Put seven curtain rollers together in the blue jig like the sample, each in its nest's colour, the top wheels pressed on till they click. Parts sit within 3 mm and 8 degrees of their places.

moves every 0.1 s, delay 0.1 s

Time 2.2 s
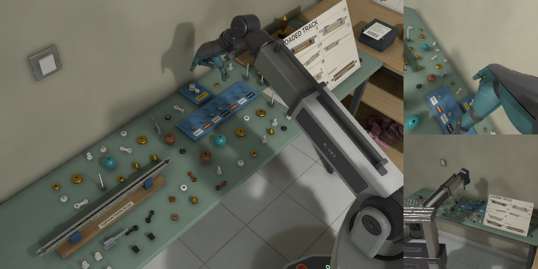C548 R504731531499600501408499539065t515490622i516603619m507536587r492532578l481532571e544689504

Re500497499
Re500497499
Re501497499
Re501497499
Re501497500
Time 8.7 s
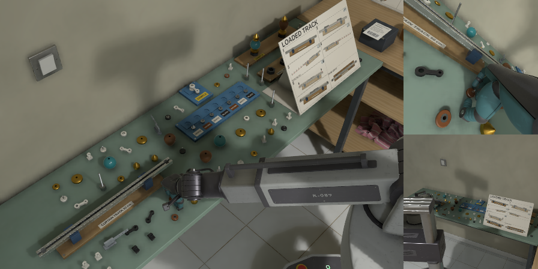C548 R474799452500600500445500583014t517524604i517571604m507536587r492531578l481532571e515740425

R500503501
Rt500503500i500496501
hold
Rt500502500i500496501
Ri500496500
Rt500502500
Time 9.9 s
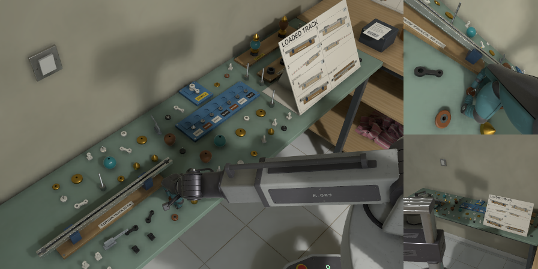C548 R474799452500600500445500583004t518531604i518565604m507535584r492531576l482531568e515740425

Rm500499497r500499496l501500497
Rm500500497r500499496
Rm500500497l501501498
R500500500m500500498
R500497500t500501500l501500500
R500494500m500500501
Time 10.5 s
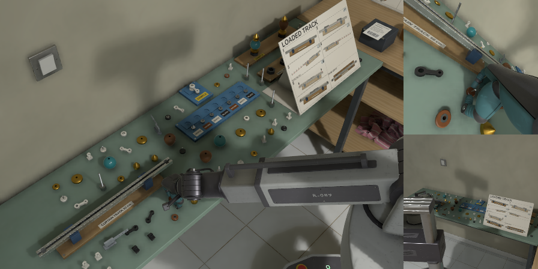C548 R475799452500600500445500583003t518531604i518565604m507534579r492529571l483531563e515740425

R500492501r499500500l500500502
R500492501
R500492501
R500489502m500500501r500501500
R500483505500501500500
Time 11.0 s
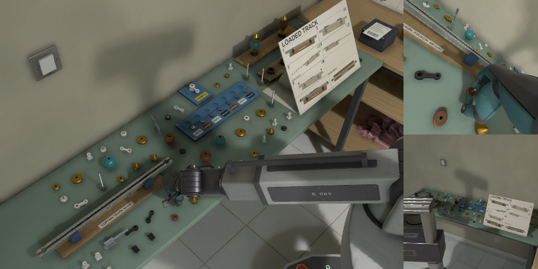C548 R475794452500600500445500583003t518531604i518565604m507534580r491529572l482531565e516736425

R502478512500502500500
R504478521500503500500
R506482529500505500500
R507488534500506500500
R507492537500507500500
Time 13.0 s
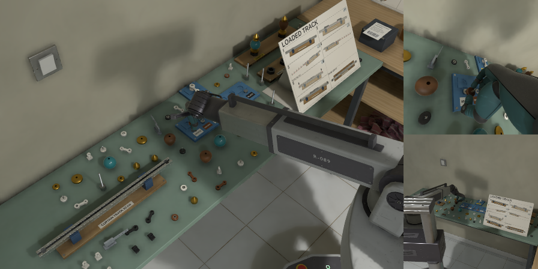C548 R491782523500600499485501599003t518531604i518565604m507534580r492530572l482531565e517726479

R507504535501506500500
R507506534501506500500
R506509527500505500500
R504512517500503500500
R501511508
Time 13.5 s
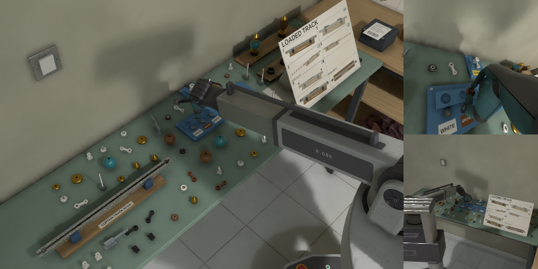C548 R495785541500600499496501600003t518531604i518565604m507534580r492530572l482531565e517729495

hold
hold
R500500500
hold
R500502499
R500506497500500499500
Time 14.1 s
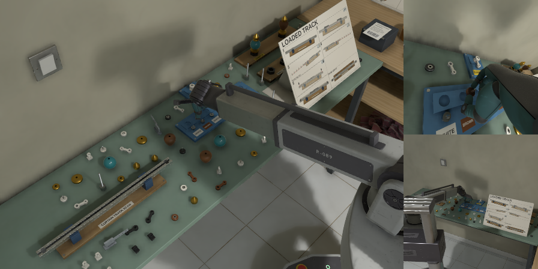C548 R495788542500600500497500600003t518531604i518565604m507534580r492530572l482531565e517732497

R500509497
R500511499
R500511500
R500510500
R500508500
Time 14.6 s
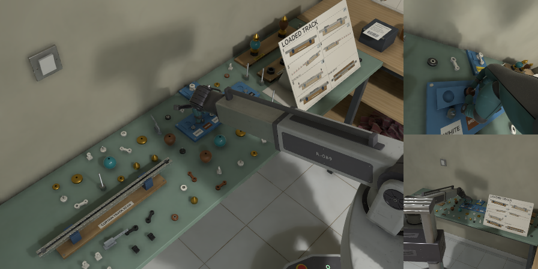C548 R495793541501600500497500600003t518531604i518565604m507534580r492530572l482531565e516736496

R499506501
R499504501
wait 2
Rt500501500
Rt500500501i500500501
Rt500499500i500501500
R499502500500500500500
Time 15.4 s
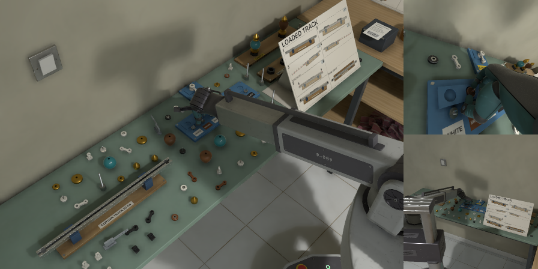C548 R495795541500600500497500600003t518531604i518564604m507534580r492530572l482531565e516738496

Rt500498500i500502500
hold
Rt500496501i499504501
Rt500496501i499505502
Rt500496501
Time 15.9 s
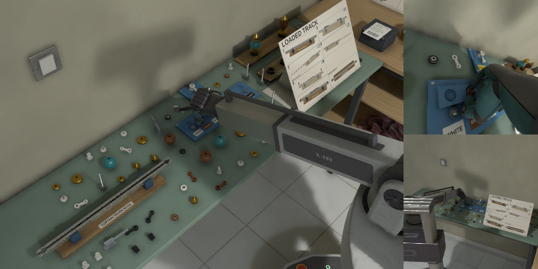C548 R495795541500600500497500600005t518529603i518565603m507534580r492530572l482531565e516738496

Ri499505502
R499501503i499506502
R499500505
R499500507i499506502
R499500508t500501500
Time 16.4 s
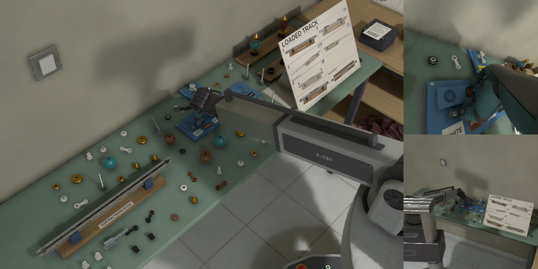C548 R495795542500600500497500600011t518525604i518568604m507534580r492530572l482531565e516738497

R499499506
R500498503t500502500
R500496501t500501499i500498500m499503506r500501506l500501506
R500493499t500503499i500498500m499502505r500501504l500501505
R500489498m500501502r500500501l501501502
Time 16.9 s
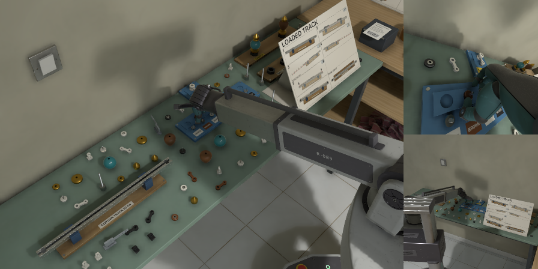C548 R495794544500600500497500600013t518525605i517571605m507534582r492530574l482531566e516737499

R499485498m500499498r500499497l501500498
R496479495
R492471490t499499500i500499500m500501503r499500502l500501503
R485470480t500498500m500501503l500501502
R477474468t500498500m500501503l500501502
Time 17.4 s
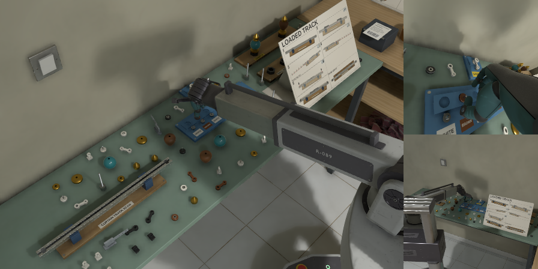C548 R493783541500600500497500600009t518528604i517570605m506535583r492530575l482532568e515728496

R473480461t500498500i500501500l500500502
R471486459m500501501
R470492458500499500500
R469495457
R469497456t500499500
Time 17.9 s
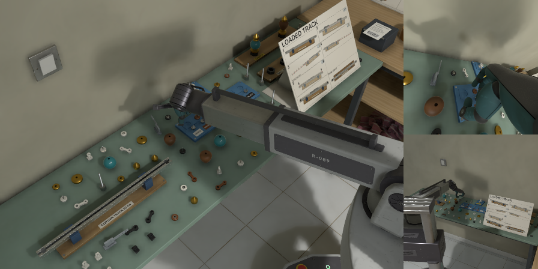C548 R479773520500600501496499600013t517525604i517571605m506536587r491531578l481532570e503720478

R469498456
R468500456499499500500i500501500
R469501457
R472500460500499500500
R476500466500499500500
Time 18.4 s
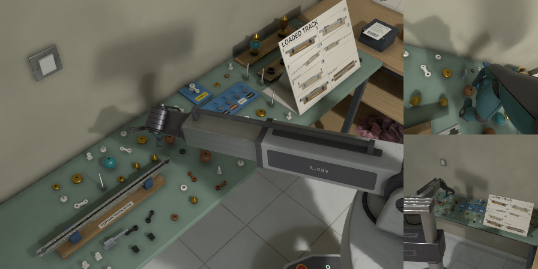C548 R461772495501600501495500600014t517525604i517571605m506536587r491531578l481532570e488719457

R480501473
R486501481
R491500488
hold
hold
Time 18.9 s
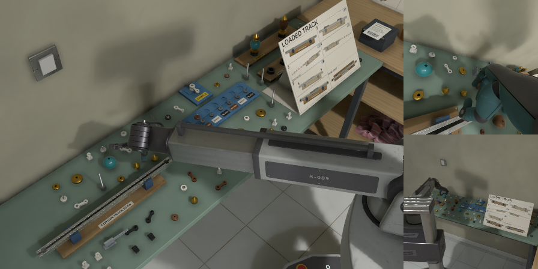C548 R452772481501600501495499600015t517525604i517572605m506536587r491531578l481532570e480719445

hold
B503502500
B510508500
B521516500
B532524500
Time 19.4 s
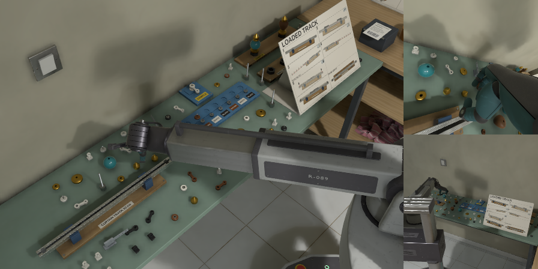C548 R450772481500600500495500600015t517525604i517572605m506536587r491531578l481532570e478719445

B540531501
B544535501
B547536501
B546535500
B542532500
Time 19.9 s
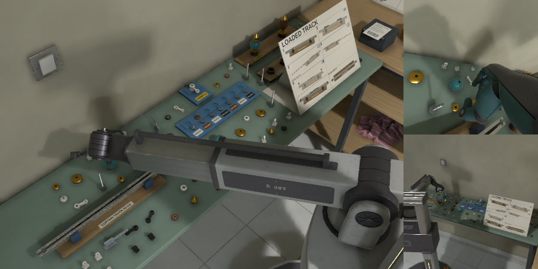C548 R422772473500600501494499600015t517525604i517572605m506536587r491531578l481532570e451719437

B537528500
B528521501
B517514500
B507506500
hold
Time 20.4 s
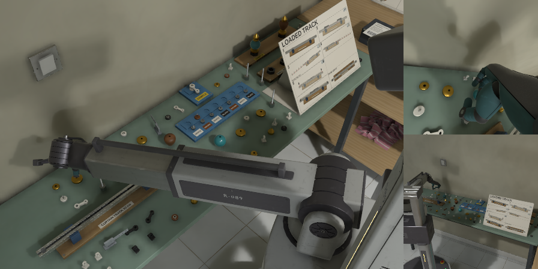C548 R400773468501600501494500600015t517525604i517572605m506536587r491531578l481532570e429719432

hold
hold
hold
hold
hold
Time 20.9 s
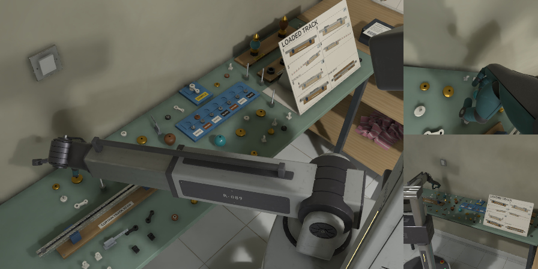C548 R400772467501600501494499600015t517525604i517572605m506536587r491531578l481532570e429719432

R500500500
R497500495
R492500488
R487502481
R485506476
